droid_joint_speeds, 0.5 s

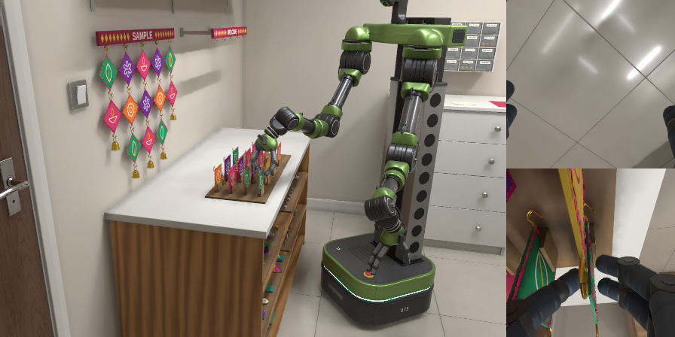R joints -31 39 73 -28 -71 -103, 718 133 853, 29 40 -87, -81 59 0, 10, tips 0 -14 145, 12 13 147, -12 13 147. L joints 41 32 52 -27 -114 -45, 442 594 633, 0 0 -100, -100 0 0, 126, tips 0 75 145, 12 -74 147, -12 -74 147. Torso joints 486. Base. Camera 1370 1629 1423, -36 -88 -32, -93 37 1

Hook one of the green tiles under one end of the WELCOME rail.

[0.00, 0.00, -0.02, 0.00, 0.02, 0.01, 1.00, 0.000, 0.012, 0.000, 0.000, -0.011, 0.000, 0.000, -0.011, 0.000, 0.00, 0.00, 0.00, 0.00, 0.00, 0.00, 0.00, 0.000, 0.000, 0.000, 0.000, 0.000, 0.000, 0.000, 0.000, 0.000, 0.000, 0.000, 0.000, 0.000]
